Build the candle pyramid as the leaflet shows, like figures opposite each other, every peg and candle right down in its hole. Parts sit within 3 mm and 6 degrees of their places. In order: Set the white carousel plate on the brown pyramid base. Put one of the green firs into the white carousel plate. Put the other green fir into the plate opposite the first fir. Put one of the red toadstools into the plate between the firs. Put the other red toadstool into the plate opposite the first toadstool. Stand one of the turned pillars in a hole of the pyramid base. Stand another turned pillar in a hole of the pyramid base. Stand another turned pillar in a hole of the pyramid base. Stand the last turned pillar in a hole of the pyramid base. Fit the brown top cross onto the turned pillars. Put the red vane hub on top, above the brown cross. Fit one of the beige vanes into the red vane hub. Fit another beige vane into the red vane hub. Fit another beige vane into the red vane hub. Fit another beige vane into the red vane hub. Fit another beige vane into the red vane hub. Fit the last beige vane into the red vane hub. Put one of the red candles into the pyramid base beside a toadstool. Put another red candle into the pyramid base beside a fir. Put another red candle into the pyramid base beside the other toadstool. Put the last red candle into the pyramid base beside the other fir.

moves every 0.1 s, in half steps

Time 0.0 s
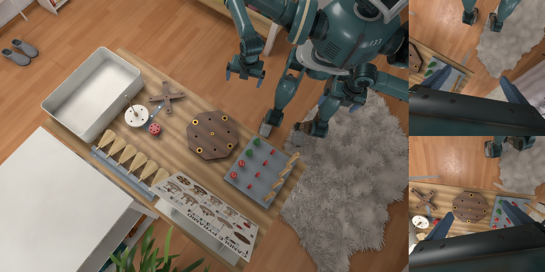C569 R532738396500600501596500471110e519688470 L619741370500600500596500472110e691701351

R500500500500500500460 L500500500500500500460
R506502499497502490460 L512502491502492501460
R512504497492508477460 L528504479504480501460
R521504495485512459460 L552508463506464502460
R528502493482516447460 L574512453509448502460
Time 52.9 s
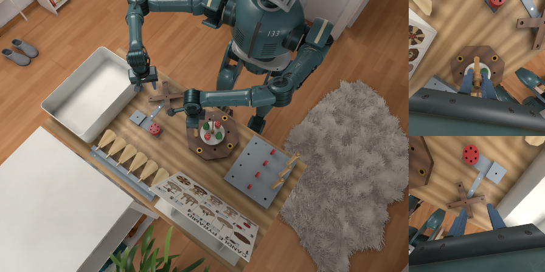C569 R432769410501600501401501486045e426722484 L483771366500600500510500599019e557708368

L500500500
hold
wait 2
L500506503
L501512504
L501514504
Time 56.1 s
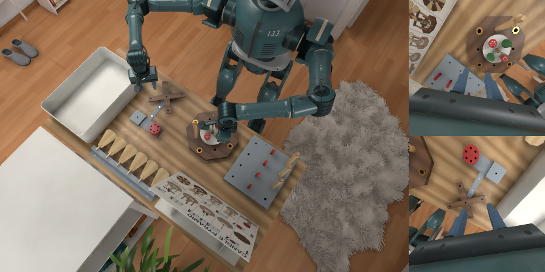C569 R432769410501600501401501486045e426722484 L515763347499600500510500599036e586701356

L610500469e605490487
L609500473
L610500475
L610500475
L608500476
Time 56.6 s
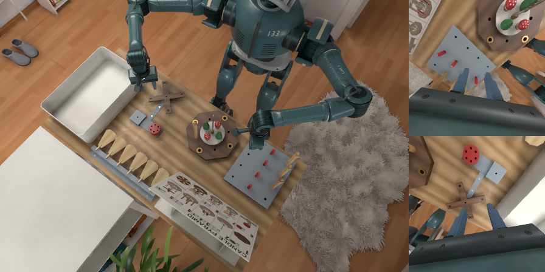C569 R432769410501600501401501486045e426722484 L544763341499600500510500599036e614701354

L610500475
L610500475e596510526
L610500475
L608500476
L607500477
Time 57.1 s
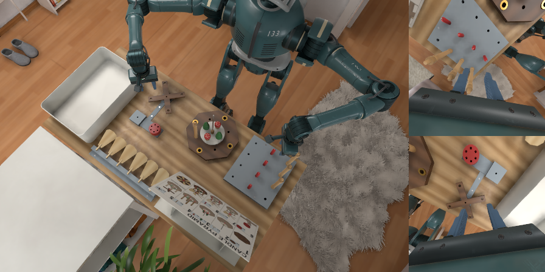C569 R432769410501600501401501486045e426722484 L570763335499600500510500599036e640705361

L597500478
L577500482
L553500489
L526498494
hold
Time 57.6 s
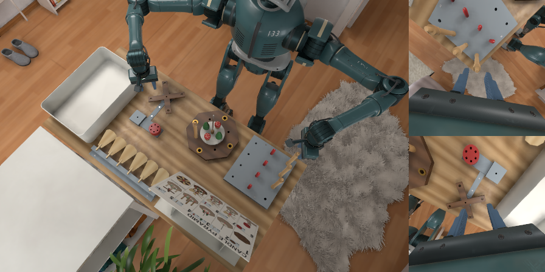C569 R432769410501600501401501486045e426722484 L587763331499600500510500599036e652710368

hold
hold
L500516500499500498500
L500534500
L500546503e499504498
L500548503
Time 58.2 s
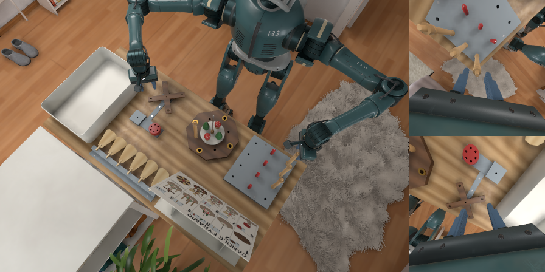C569 R432769410501600501401501486045e426722484 L587769331500600500510500599036e652711368

L500544500
L500540500
L500528500
L500516500
hold
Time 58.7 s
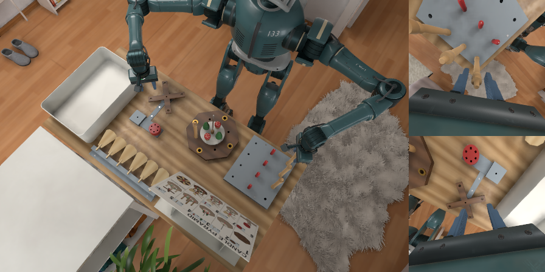C569 R432769410501600501401501486045e426722484 L587777331500600500510500599036e652713367

L500502500
L500500500500500500464
hold
hold
hold
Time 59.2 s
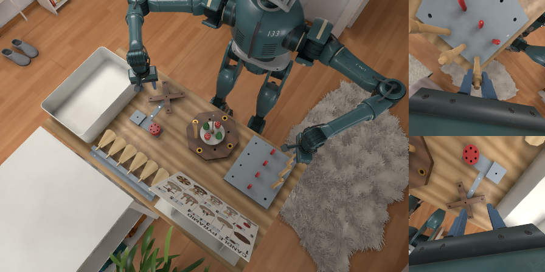C569 R432769410501600501401501486045e426722484 L587778331500600500510500599019e652713367

hold
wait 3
L500494500
L500486500
L500478500
L500476503
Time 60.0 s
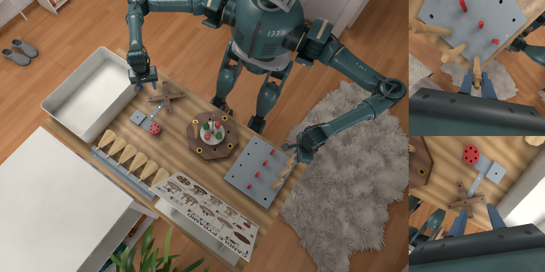C569 R432769410501600501401501486045e426722484 L587776331500600500510500599019e652712368

L493468514
L485462529
L471472559
L456486585
L443494593e478478487
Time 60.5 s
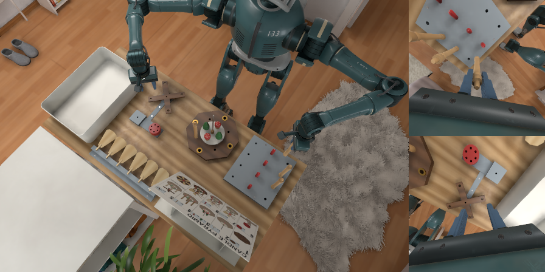C569 R432769410501600501401501486045e426722484 L582768342500600499510501599019e652711368

L432496590
L423498579
L415500573
L410500567
L406500562501500502500e400468467
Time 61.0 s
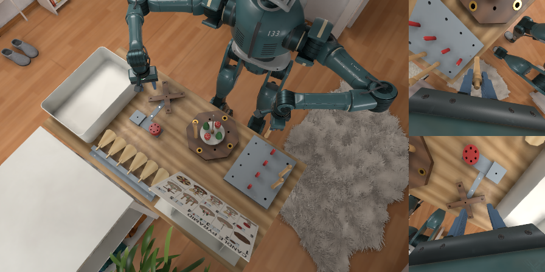C569 R432769410501600501401501486045e426722484 L561768363501600499510501599019e635703359

L406500559e391468474
L406500559e391474480
L407500561e387482488
L404500561e384484497
L402500555e385492504
